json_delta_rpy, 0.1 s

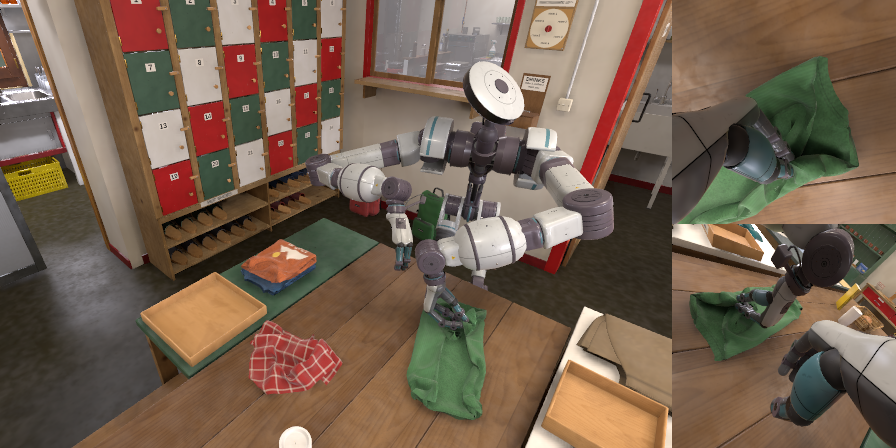R 576 -195 122, 0 0 -100, 93 36 0, 37, tips 21 29 153, 30 87 155, 6 87 155. L 705 36 47, -1 84 -54, -5 54 84, 0, tips 21 -47 155, 30 -65 156, 5 -64 155. Base. Camera 1667 -10 902, -80 -32 -51, -38 93 2

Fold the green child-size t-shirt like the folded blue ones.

{"left": {"position": {"x": 0.0, "y": -1.6, "z": -0.9}, "rotation": {"roll": 0.7, "pitch": -0.1, "yaw": 0.0}}}
